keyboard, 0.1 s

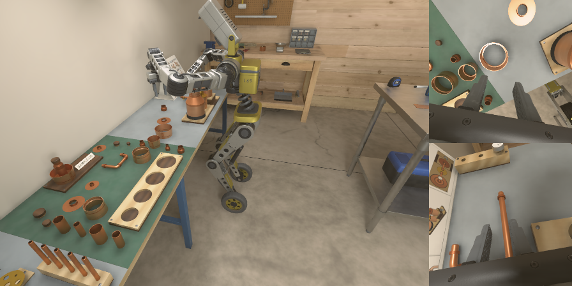R -184 650 1736, 16 66 74, 98 0 -21, 31. L -312 455 1160, 0 100 0, 85 0 52, 43. Base. Camera 720, -1 57 82, 100 2 0

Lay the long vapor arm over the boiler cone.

R> f1
